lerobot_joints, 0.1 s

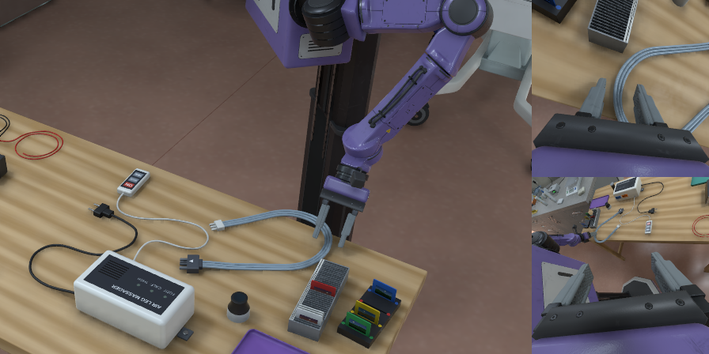R joints 141 73 72 129 128 69 -25, 352 -95 437, 5 79 -61, 87 -33 -36, 94. L joints 66 146 46 138 -28 33 115, 139 542 26, 45 46 -77, 81 -57 13, 46. Torso joints 819. Camera 707 1644 1101, -28 -75 -60, -95 30 7
{"right_j1.pos": 140.7, "right_j2.pos": 72.9, "right_j3.pos": 71.9, "right_j4.pos": 128.6, "right_j5.pos": 128.3, "right_j6.pos": 69.3, "right_j7.pos": -25.3, "right_grip.pos": 100, "left_j1.pos": 65.7, "left_j2.pos": 146.5, "left_j3.pos": 46.4, "left_j4.pos": 137.9, "left_j5.pos": -28.5, "left_j6.pos": 33.0, "left_j7.pos": 114.8, "left_grip.pos": 48, "t1.pos": 818.6}

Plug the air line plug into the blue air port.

{"right_j1.pos": 140.7, "right_j2.pos": 72.9, "right_j3.pos": 71.9, "right_j4.pos": 128.6, "right_j5.pos": 128.2, "right_j6.pos": 69.3, "right_j7.pos": -25.4, "right_grip.pos": 100, "left_j1.pos": 63.8, "left_j2.pos": 147.6, "left_j3.pos": 48.8, "left_j4.pos": 138.7, "left_j5.pos": -27.3, "left_j6.pos": 30.0, "left_j7.pos": 116.8, "left_grip.pos": 52, "t1.pos": 819.0}
